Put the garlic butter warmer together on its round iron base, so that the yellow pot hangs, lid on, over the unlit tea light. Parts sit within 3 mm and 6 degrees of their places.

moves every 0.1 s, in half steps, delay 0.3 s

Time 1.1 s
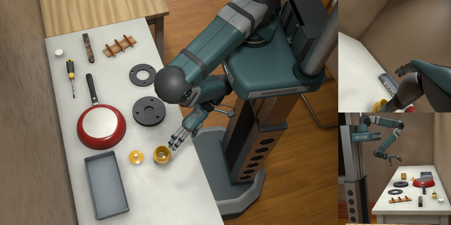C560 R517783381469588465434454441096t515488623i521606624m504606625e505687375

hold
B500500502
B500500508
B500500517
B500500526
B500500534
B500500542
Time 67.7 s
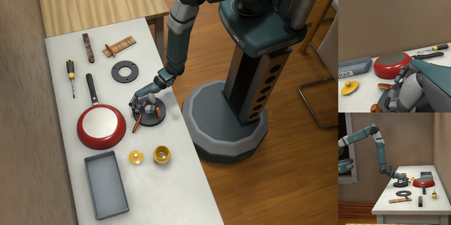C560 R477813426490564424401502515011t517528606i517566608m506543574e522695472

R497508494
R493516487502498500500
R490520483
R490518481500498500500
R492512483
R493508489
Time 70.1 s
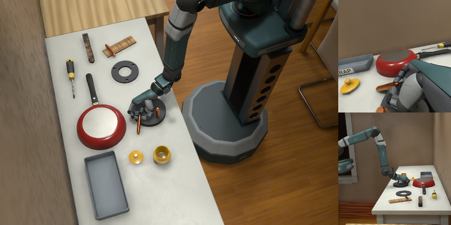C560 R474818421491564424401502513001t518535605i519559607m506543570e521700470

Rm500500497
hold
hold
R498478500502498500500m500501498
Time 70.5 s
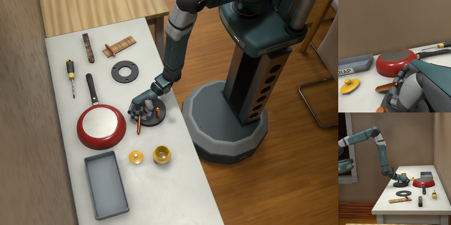C560 R474818421491564424401502513001t517535606i519558608m506543567e521700470

R498456502506496503500
R498452504515492507500
R496460504523486510500
R496466504527482513500
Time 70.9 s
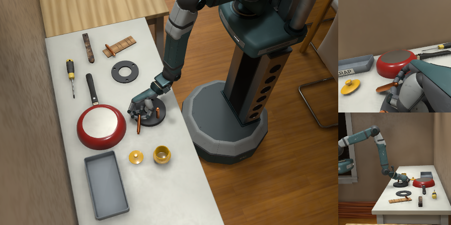C560 R474816421491565424401501512001t517535606i519558608m506544564e521699470

R496468502527480513500
R498474504527480513500
R498480504525480512500
R498484504525480512500
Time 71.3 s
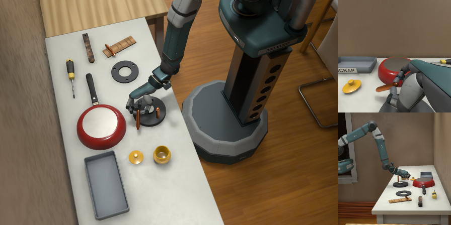C560 R474808422493576435400492501001t517535606i519558608m506544563e525689473

R498488504525480510500
R498488504525478510500
R500488502525478512500
R500488502525478512500
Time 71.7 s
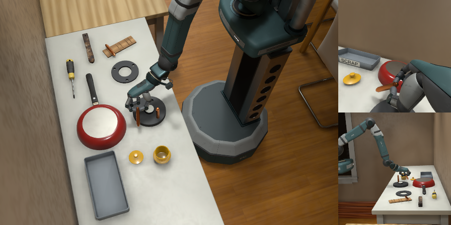C560 R473804423494587450402485484001t517535606i519558608m506544563e527683476

R500488502525478510500
R500490504525478510500
R500490504523478510500
R500488502523476510500
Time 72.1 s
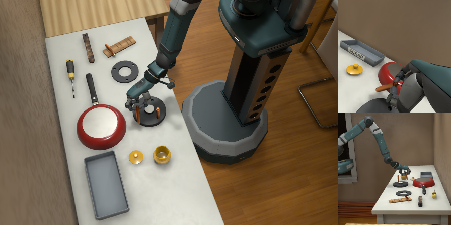C560 R473802425493594466408481466001t517535606i519558608m506544563e529679477

R500488502525476510500
R500490504523476510500
R500490504523476510500
R500492504523476510500
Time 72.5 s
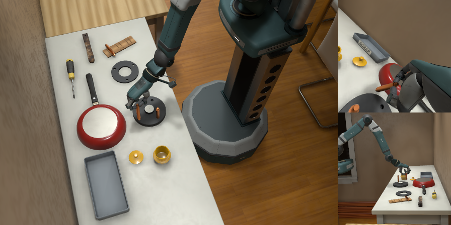C560 R472800426490598482417482448001t517535606i519558608m506544563e531676478

R500496504523476510500
R499506508523476510500
R497514512523476508500
R497516512519480508500
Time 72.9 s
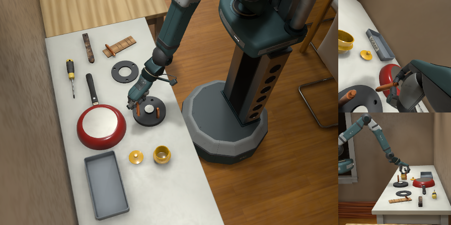C560 R472799428484599497429487431001t517535606i519558608m506544563e533674479

R497512510514484505500
R499506506508492503500
hold
Rt503516492i503482487m500501500
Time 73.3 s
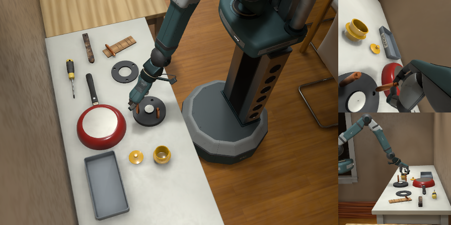C560 R471801430477597509442494419001t517535606i519558608m506544563e532675479

R500500500500500500500
hold
R498506502500502498500
R496510504498504498500
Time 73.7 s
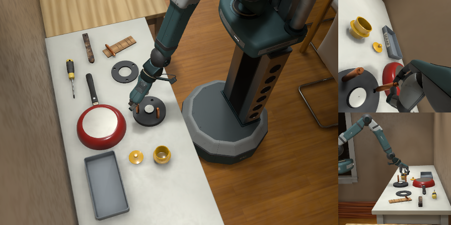C560 R471802431477597511444495417002t518535606i519558608m506545563e532675479

R496512504498504498500
R498510502
R500510500
R502510500
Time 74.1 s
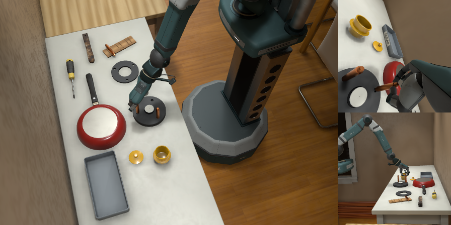C560 R471804431478597510442496418002t518535606i520558608m506545563e531676478

R502510500
R500508500
R500504500
R500502502
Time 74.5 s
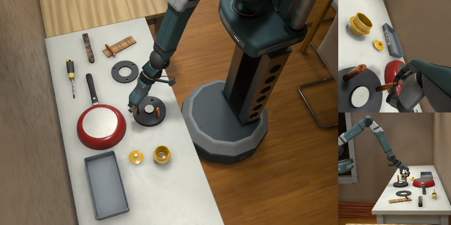C560 R471806431478597510442496419002t518535606i520558608m506545563e530678478

hold
hold
Rt503512494i502486490
Rt501504498i500495497
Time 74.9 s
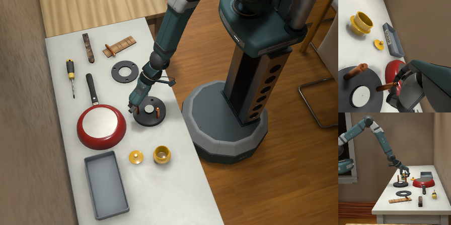C560 R470807431478597510442496419002t518535606i520558608m506545563e529679477

R500502500t500499500i500501500
R500502500t500496501i501503500
Rt499494502i500505500
Rt499493501i499508500m500499505
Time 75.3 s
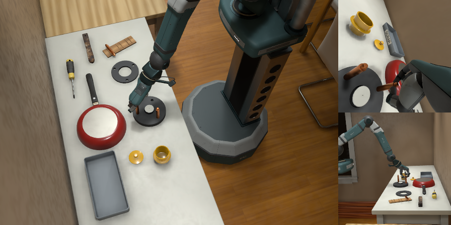C560 R471807431478597510442496419002t518535606i518558608m506545563e529679477

Rt500496500i499506500m500500506
Rt500499499i499503499m500500506
R500496502m500500506
R497480506500502500500t500501500m500499505
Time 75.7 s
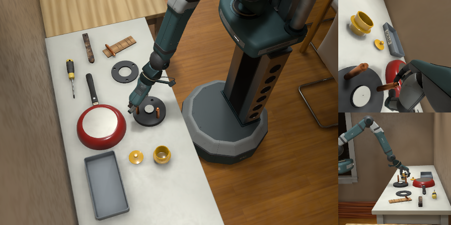C560 R471807431478597510442496419012t517528607i518565608m506544565e529679477

R492464519m500499504
R481476554502506504500
R466500587505510507500m500500501
R457516610507512507500i500499500
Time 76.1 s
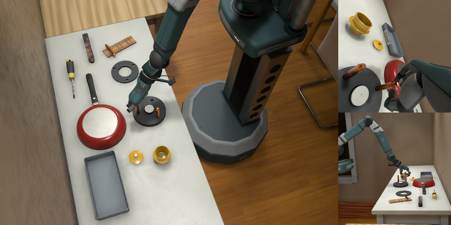C560 R470804432478597511441496419012t517528606i518566607m506544573e530678478

R453518618507514507500
R454516622507516507500
R454516624507516507500
R452516624510516505500
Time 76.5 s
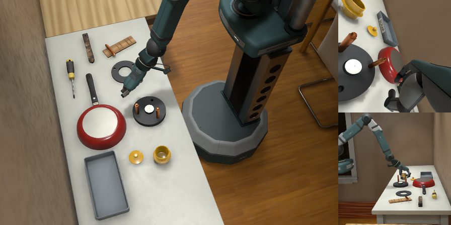C560 R463804451475596516436496423012t517528607i518566607m506544574e527675486

R450516622510516505500
R452516624510516505500
R454516622510514505500
R455514618510514505500
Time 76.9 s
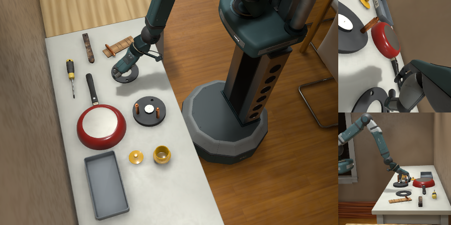C560 R453807476474593524427497431011t517528606i518565607m506544574e521677496

R457514610510512505500
R467512589508510503500
R478508564506506503500
R487502535504504502500
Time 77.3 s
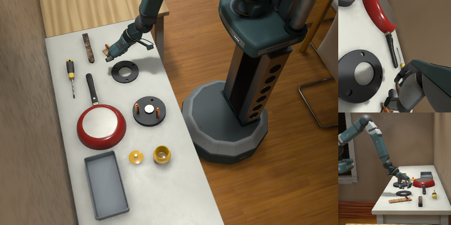C560 R444811500474591533421499439011t517528606i518565607m506544574e515681508

R495500514
hold
hold
R500516500t500502500i500499500
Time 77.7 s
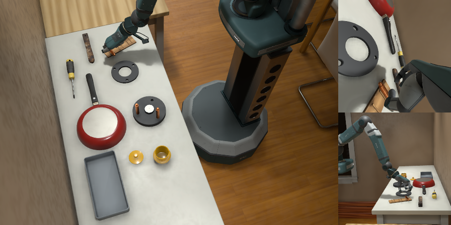C560 R440812512474589537418500443011t517528606i518565607m506544574e512683514

R500532498t500504499i500497499m500500498
R500540498t500501500i500499500m500500501
R500536498m500500501
R500528498500500500500
